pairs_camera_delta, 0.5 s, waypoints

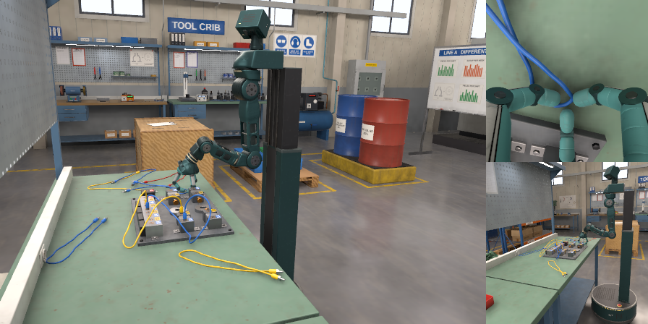R -262 143 1740, -7 97 22, 99 5 9, 19, tips 0 -18 137, 15 9 136, -15 9 136. Base. Camera 1414, 2 -97 -24

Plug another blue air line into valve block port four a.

position x=-2 y=-16 z=-3 rotation rx=-1.1 ry=+2.7 rz=-0.5 grip=+6 thumb thumb_x=+0 thumb_y=-2 thumb_z=+0 index index_x=+3 index_y=+2 index_z=+0 middle middle_x=-3 middle_y=+2 middle_z=+0 | base forward=+0 left=+0 turn_left=+0.0
